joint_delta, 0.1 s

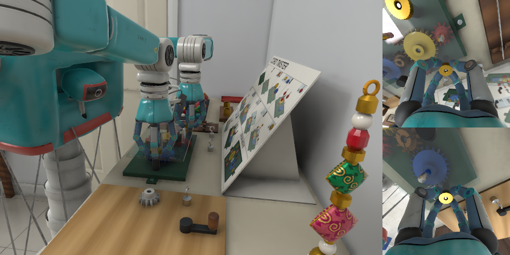R joints 99 49 -86 118 98 -76 158, 379 -116 64, 0 0 -100, 34 -94 0, 24, tips 0 -19 124, 18 0 124, 0 18 123, -18 0 124. L joints 88 40 -71 109 -89 91 -159, 403 85 66, 0 0 -100, -41 91 0, 23, tips 0 18 124, 19 0 123, 0 -19 123, -18 0 124. Torso joints 337. Base. Camera 595 -604 314, -24 91 -34, 96 27 3

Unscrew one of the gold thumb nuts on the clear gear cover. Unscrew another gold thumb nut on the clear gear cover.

R498500500501498500486483t500510495i486500493m500489494r514500493 L500498500498500500520484t500493497i492500496m500509496r511500495 B500500500
